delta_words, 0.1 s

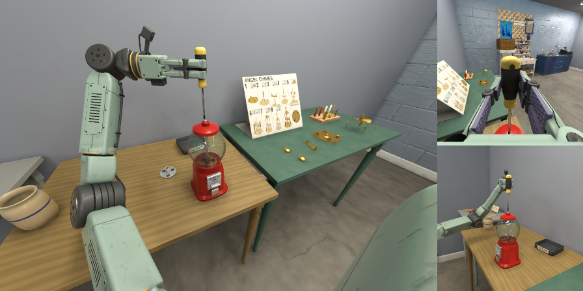R -53 44 457, 100 5 3, 4 -1 -100, 31. Base. Camera 522, 0 55 84, 100 0 0

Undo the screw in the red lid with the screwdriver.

R right 2 away 1 cw 9 close 12
